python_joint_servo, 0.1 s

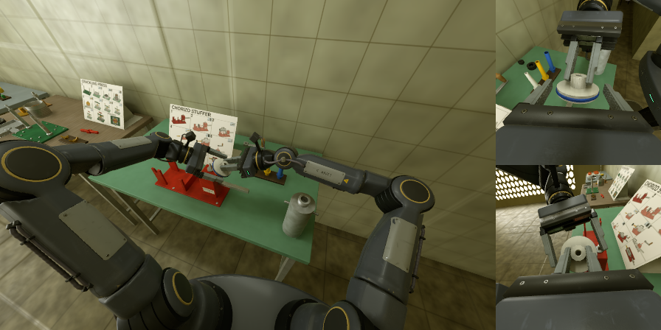R joints 20 67 73 96 136 -27 -31, 476 158 278, 7 93 -37, 99 -10 -5, 27. L joints 39 25 29 98 32 64 64, 475 173 259, 13 -86 -50, -99 -11 -9, 100. Torso joints 538. Base. Head 8 46. Camera 53 13 732, 69 10 -72, 15 -99 0
right.servo_j([0.342, 1.177, 1.279, 1.677, 2.380, -0.469, -0.539])
right.gripper.move(0.027)
left.servo_j([0.683, 0.442, 0.508, 1.705, 0.560, 1.118, 1.113])
left.gripper.move(0.100)
torso.move(0.538)
base.move(0.000, 0.000, 0.000)
head.move(0.147, 0.802)

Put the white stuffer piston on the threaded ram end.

right.gripper.move(0.000)
left.servo_j([0.683, 0.442, 0.508, 1.704, 0.560, 1.119, 1.113])
left.gripper.move(0.060)
